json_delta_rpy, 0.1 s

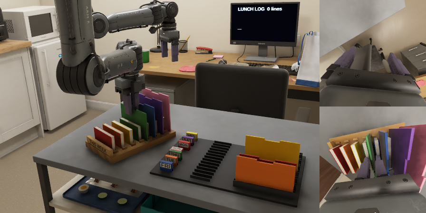R 244 30 959, 0 0 -100, 96 27 0, 20. L 555 350 1048, 0 0 -100, 0 100 0, 94. Base. Camera -128 -1056 1410, 38 85 -36, 91 -42 -4

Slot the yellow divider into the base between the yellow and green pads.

{}
